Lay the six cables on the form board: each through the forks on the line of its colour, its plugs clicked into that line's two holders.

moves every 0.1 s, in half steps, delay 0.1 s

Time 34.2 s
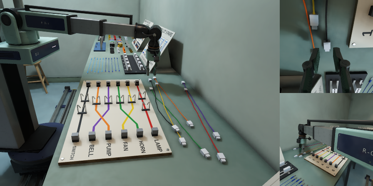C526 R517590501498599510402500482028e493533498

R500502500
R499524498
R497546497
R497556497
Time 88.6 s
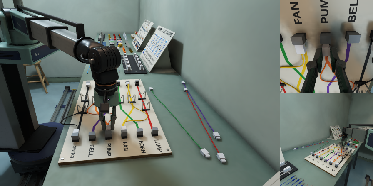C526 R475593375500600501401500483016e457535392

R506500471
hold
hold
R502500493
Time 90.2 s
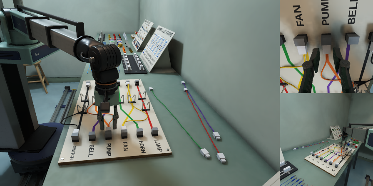C526 R475591375500600500401500483028e457533392

R550470625
R560488647500496500500
R562498653
R565500654500496500500
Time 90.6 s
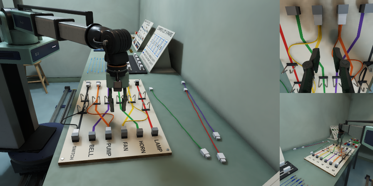C526 R483583392500600500402500482028e463526408

R565500654
R565500654502496499500
R563500655
R563500655502496499500
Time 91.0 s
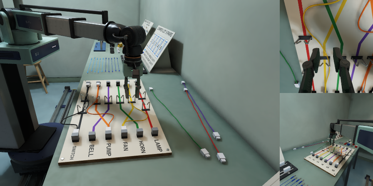C526 R494583418500600499402500480028e473526432

R563500655
R565502654500496500500
R562510651
R559524643502496499500
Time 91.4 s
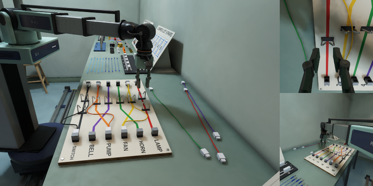C526 R507583447500600499402500478028e485527460

R550534623
R538538591502498499500
R524530556
R512518528
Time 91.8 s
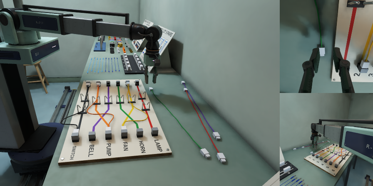C526 R515589467500600500403500477028e491532475

hold
R501502502
hold
hold
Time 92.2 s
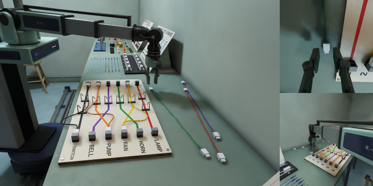C526 R516590469500600500403500477028e492533476

R502524499
R502546499
R502558499
R502552499
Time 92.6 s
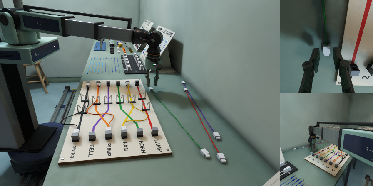C526 R516595469500600500403500477028e492535475

R500532500
R500516500
hold
hold
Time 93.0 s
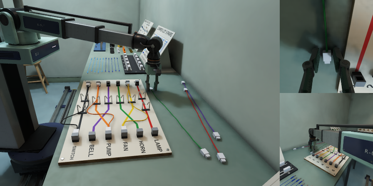C526 R516600469500600500403500477028e492541475

hold
R500500500500500500472
hold
hold
hold
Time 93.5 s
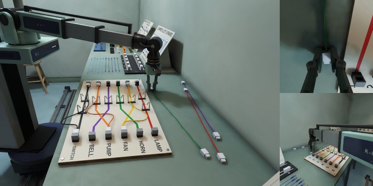C526 R516601469500600500403500477016e492541475

hold
hold
R491470498500502500500
R478442496
R448428492500504500500
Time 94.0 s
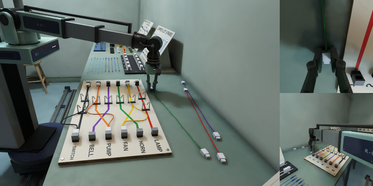C526 R516598469500600500403500477016e492541475

R417438486500504500500
R391464483500506500500
R376482481500506500500
R370496481501506502500
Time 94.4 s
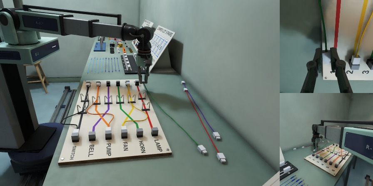C526 R499589467501600500402501480016e475531474

R370502481
R378510481501504502500
R390520486498504501500
R424530495
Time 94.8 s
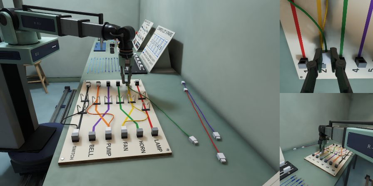C526 R478590464500600501402500483016e455532472

R458534506
R488526508
hold
hold
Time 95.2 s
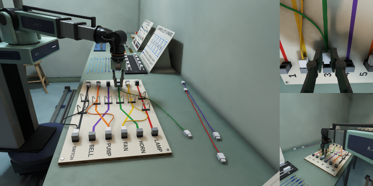C526 R473595465500600500401500483016e450536474

R501500502
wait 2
R499500502
R497500505
R495500512
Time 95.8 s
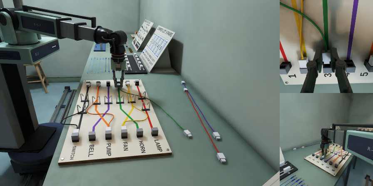C526 R473595465500600500401500483016e450536474

R496498516
R496498522
R496500524
R495500526
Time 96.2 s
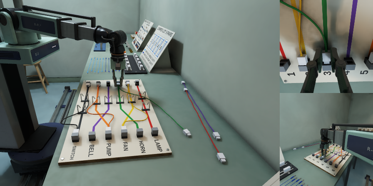C526 R472595467500600499401500483016e449536477

R494500529
R495500526504500501500
hold
hold
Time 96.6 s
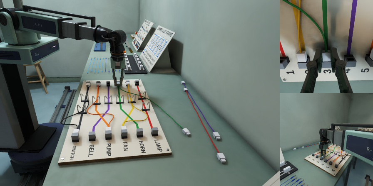C526 R472594469501600498401500483016e448536478

hold
R497500505
R501500496
R500500494
hold
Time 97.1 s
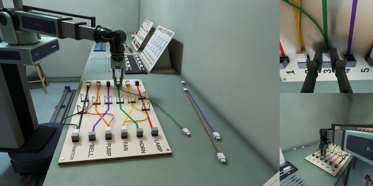C526 R472595469500600500401500483016e449536477

hold
R501500498500500500512
hold
hold
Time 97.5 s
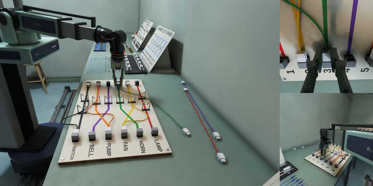C526 R472595469500600500401500483017e449536477

hold
R500494500
R503466497500498500500
R511438487500496500500
